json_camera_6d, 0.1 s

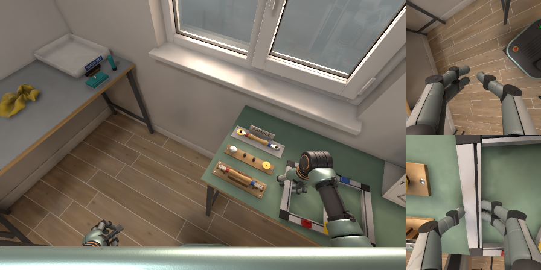R 356 215 801, 0 56 83, 93 30 -20, 27, tips 0 -23 145, 12 21 146, -12 21 146. L -297 322 626, -12 18 98, 61 79 -7, 12, tips 0 15 146, 12 -14 146, -12 -14 146. Base. Head 0 56. Camera 801, 0 -56 -83
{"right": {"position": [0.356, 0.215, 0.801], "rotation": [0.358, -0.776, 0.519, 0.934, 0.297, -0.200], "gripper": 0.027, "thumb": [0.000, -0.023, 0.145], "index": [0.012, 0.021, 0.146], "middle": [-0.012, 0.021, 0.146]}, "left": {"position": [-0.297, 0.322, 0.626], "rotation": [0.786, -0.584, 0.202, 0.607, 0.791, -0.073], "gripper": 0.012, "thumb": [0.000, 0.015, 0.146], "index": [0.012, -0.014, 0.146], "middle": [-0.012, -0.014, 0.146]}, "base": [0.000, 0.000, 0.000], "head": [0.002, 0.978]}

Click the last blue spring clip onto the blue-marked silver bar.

{"right": {"position": [0.358, 0.216, 0.801], "rotation": [0.366, -0.773, 0.518, 0.931, 0.303, -0.205], "gripper": 0.012, "thumb": [0.000, -0.015, 0.142], "index": [0.012, 0.015, 0.145], "middle": [-0.012, 0.015, 0.145]}, "left": {"position": [-0.297, 0.322, 0.626], "rotation": [0.786, -0.584, 0.202, 0.607, 0.791, -0.073], "gripper": 0.012, "thumb": [0.000, 0.014, 0.145], "index": [0.012, -0.014, 0.146], "middle": [-0.012, -0.014, 0.146]}, "base": [0.000, 0.000, 0.000], "head": [0.001, 0.978]}
